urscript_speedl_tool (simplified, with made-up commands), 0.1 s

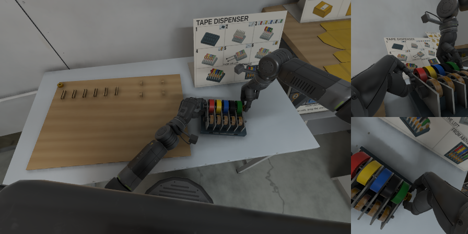R 294 560 372, -4 83 -56, 4 56 82, 11, tips 14 28 124, 15 63 126, 6 45 63, -10 43 56, -22 42 51. L 119 557 377, 70 54 46, -5 68 -73, 8, tips 15 -30 124, 16 -61 126, 6 -45 62, -10 -43 56, -22 -42 51. Base. Head 7 58. Camera 621, 0 87 50, 100 1 0

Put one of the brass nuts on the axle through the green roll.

right: speedl(in_tool([0.002, 0.003, -0.013, -0.10, -0.01, 0.01]), a=5)
right: rq_move(255)
right: set_thumb([-0.020, -0.070, 0.020])
right: set_index([-0.010, 0.070, 0.020])
right: set_middle([0.000, 0.000, 0.000])
right: set_ring([0.000, 0.000, 0.000])
right: set_little([0.000, 0.000, 0.000])
left: speedl(in_tool([0.006, -0.005, -0.006, -0.10, 0.04, -0.02]), a=5)
left: rq_move(255)
left: set_thumb([-0.010, 0.070, 0.020])
left: set_index([0.000, -0.080, 0.030])
left: set_middle([0.000, 0.000, 0.000])
left: set_ring([0.000, 0.000, 0.000])
left: set_little([0.000, 0.000, 0.000])
set_base([0.000, 0.000, 0.00])
set_head([0.00, 0.00])
